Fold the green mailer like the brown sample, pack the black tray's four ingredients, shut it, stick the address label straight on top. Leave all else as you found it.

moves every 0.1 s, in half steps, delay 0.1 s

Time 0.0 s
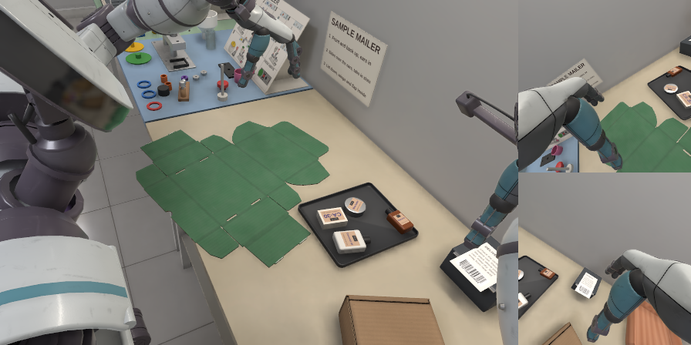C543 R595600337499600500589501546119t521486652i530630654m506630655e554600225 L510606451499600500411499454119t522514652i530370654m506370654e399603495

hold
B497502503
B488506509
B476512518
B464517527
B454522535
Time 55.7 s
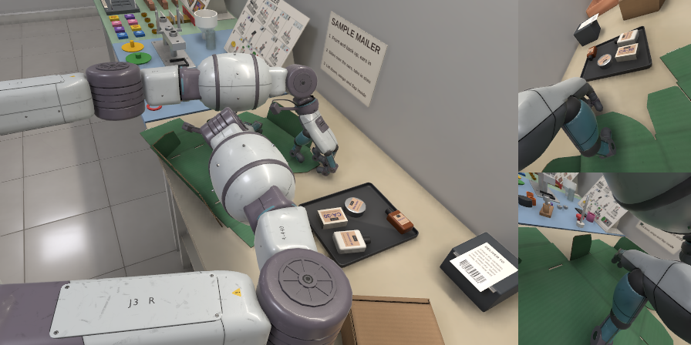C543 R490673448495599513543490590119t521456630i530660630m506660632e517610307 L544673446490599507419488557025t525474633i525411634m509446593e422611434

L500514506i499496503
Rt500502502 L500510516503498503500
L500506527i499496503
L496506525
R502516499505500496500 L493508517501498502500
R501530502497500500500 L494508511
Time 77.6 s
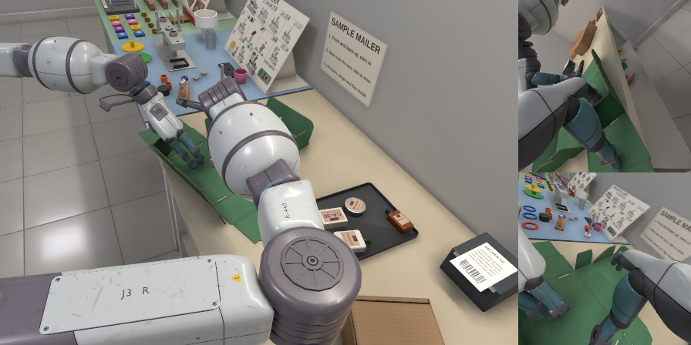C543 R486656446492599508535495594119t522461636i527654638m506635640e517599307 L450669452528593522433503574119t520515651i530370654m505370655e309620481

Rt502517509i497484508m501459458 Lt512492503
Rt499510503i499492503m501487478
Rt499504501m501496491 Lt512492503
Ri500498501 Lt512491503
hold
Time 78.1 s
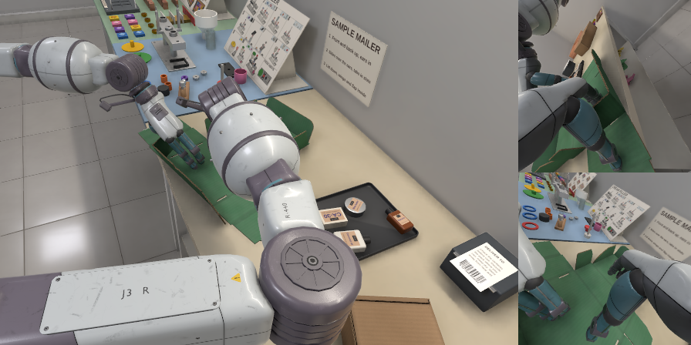C543 R486656446492599508535495594086t522486652i522630652m508555594e517599307 L450669452528593522433503574119t520515651i530371654m505370655e309620481

Lt512491503
hold
Lt512491503
Lt512490503
hold
Lt513490503
hold
hold
Lt513489503
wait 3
Lt513488503i502500499
R501494502t500508502i500498501 L499526498
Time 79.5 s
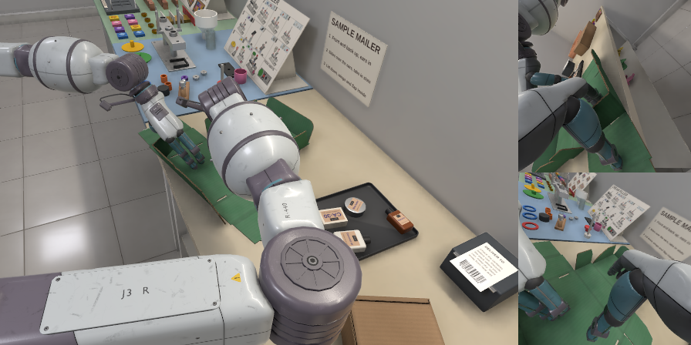C543 R486656446492599508535495594085t522486652i522630653m508554593e517599307 L450669453528593522433502574119t521515651i530370654m505370655e310620481

R500464500t500512502i500495502 L499530498
R500440494500498497500t500514501i500492501e500464494 L497534500i502499499
R497450476500490494500t499512500i499490501 L498536501i502498499
R496474459501484492500t499511500i499491500 Lt513489503i503498499
R497496445501480489500t500510500i500493499 Lt514490503i503497499
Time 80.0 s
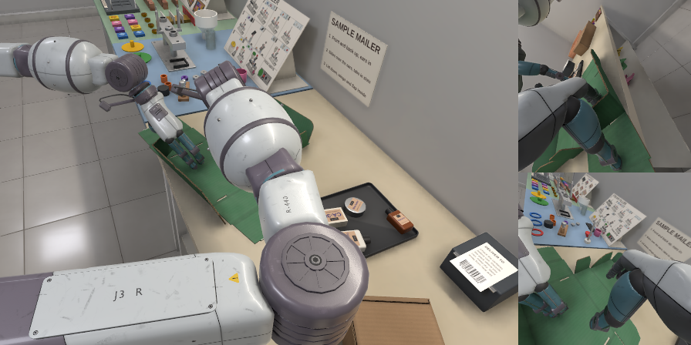C543 R485645442495600508530494595062t522503653i521618656m508554593e518594305 L450669453528593523433502574119t520515651i529370653m505370655e310620481

R494506436501476489500t500509497i500493499 Lt514491502i503497498
R493512432499474487500t501510490i500491499e505500427 Lt514492502i504497498
R492512430499474487500t502511483i500490496e502496426 Lt514493502i504496498
R492512430499474487500t502509484i501490490e499498426 Lt514494502i504496498
R492514430499474487500i502490486e496500426 Lt515494501
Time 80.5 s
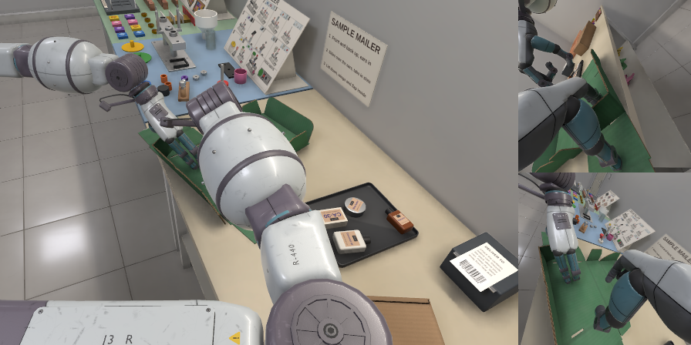C543 R483646423506599510507490599037t523521640i521602652m508554593e519594286 L450669453528593523433502574119t520515651i529370653m505370655e310620481

R492516430501472486500t501504496i503491485e494502423 Li504495498
R492514430501472486500t501504498i500499501e491502423 Lt515494501
R493514429499474487500t501510497i500494503m500500497e488502423 Li504495497
R493514429499474487500t499500500i501498496m500500499e485502420
R492516430499474487500i501499492m500500501e482504425 Lt514495501
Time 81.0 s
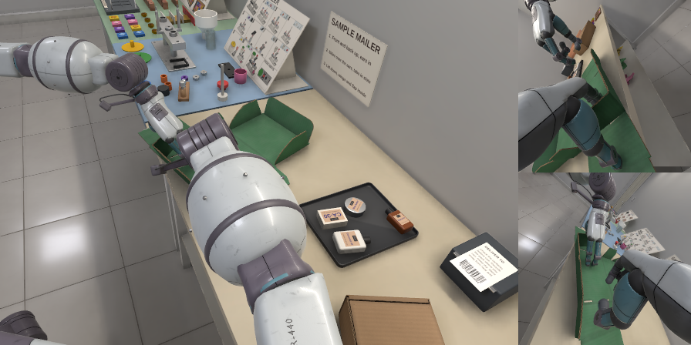C543 R480649403517597515480489597022t525530632i523591643m508555592e517594265 L450669453528593523433501574119t521514651i530369653m505370655e310620481

R492514430499474487500t500496501i501502494e480502422 Lt513495501i504495498
R493514429501474489500t501502500i500500501m500500501 Lt512495501i504495497
R494518433501476489500t500499500i500499500
R495526443499480490500t500499500 Lt511495501
R499536456498484491500 Lt510495501
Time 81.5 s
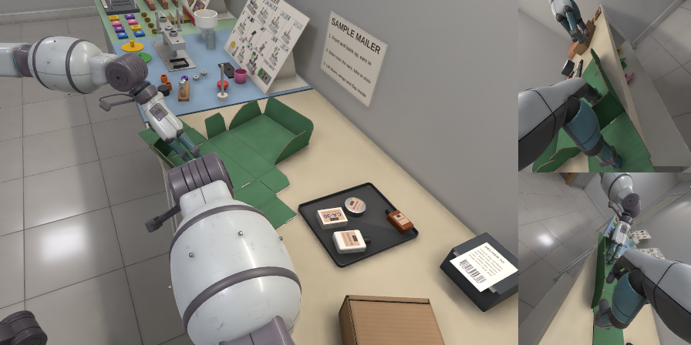C543 R478652383525594522456491589025t524527633i525591636m508554593e511596243 L450669453527593523433501574119t520514651i530368653m505370655e310620481

R504550478499488496500
R506562495499494498500 Lt510495501
R510572505e504514507 Lt509495501
R515568511 Lt508495501
R538544525498496501500 Lt508495501
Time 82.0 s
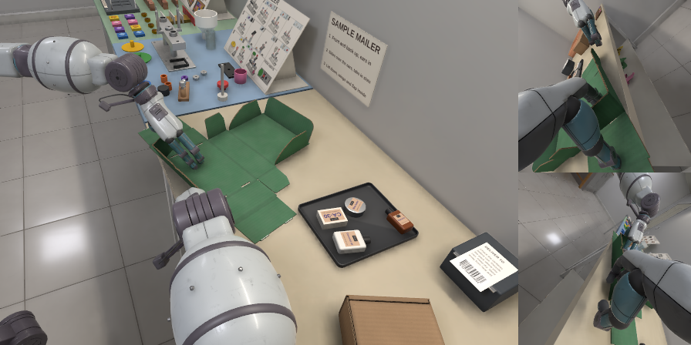C543 R479668379527594523449493586026t524526633i525591635m508554593e508601238 L450669453527593523432501573119t519514651i530368653m505370655e309620481

R559522534498490501500 Lt507494501
R555508529500486500500
R543504518500484500500
R547504523500480500500
R557504535497476503500
